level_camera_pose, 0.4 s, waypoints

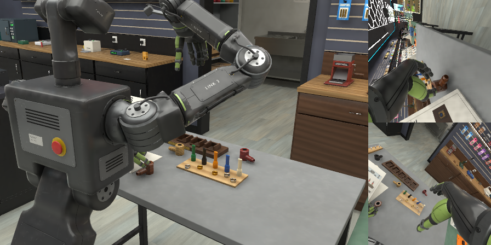R 10 194 1112, 0 100 0, 50 0 86, 96, tips 15 -12 123, 21 106 124, 4 106 125, -13 107 122, -28 104 102. L -162 580 1175, 51 72 47, -68 0 73, 33, tips 15 -23 124, 23 -71 125, 6 -71 125, -10 -40 66, -22 -39 59. Base. Camera 642, 0 34 94, 100 -1 0
R503548528500600500550500586096t500500500i500500500m500500500r500500500l500500500 L460645544551572547432500573033t500500500i500500500m500500500r500500500l500500500 B500500500

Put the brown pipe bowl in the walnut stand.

R502548528500600500550500586096 L459653544551572546433500574033
